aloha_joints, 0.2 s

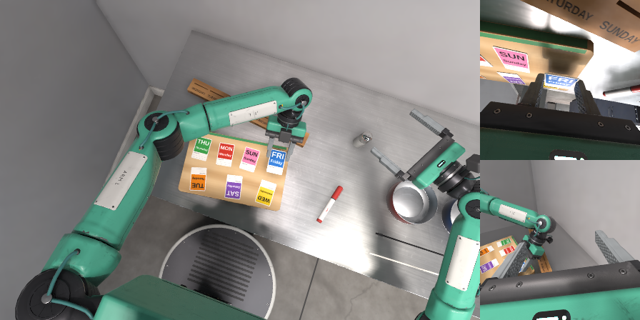R joints 29 47 -8 109 102 -59 132, 619 -259 333, 47 85 -22, 88 -44 19, 110. L joints 68 4 -80 57 -78 105 62, 551 -40 59, -65 -9 -76, 13 -99 0, 49. Torso joints 702. Camera 314 7 990, 19 6 -98, 34 -94 1
[1.181, 0.070, -1.399, 0.994, -1.353, 1.826, 1.088, 0.45, 0.514, 0.825, -0.145, 1.896, 1.783, -1.029, 2.312, 1.00, 0.702]

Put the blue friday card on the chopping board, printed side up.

[1.180, 0.069, -1.396, 0.995, -1.357, 1.825, 1.088, 0.41, 0.515, 0.826, -0.145, 1.896, 1.783, -1.030, 2.313, 1.00, 0.701]
